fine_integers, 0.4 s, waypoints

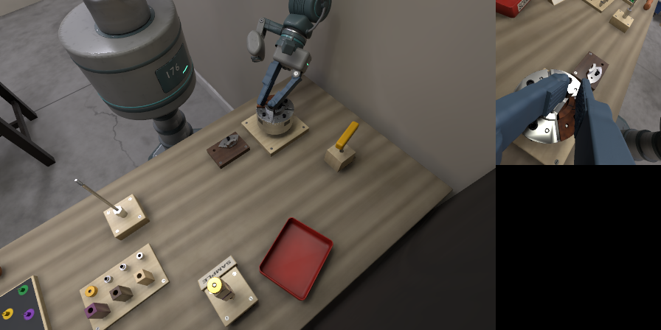R 497 -43 110, -12 -78 -62, -99 9 7, 14. Base. Camera 721 -476 621, -29 42 -86, 88 47 -7
49731,-4343,10973,16035,-17053,7014,1423,0,0,0

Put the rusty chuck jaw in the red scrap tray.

49843,-4408,10643,16026,-17105,7095,23,2,4,0
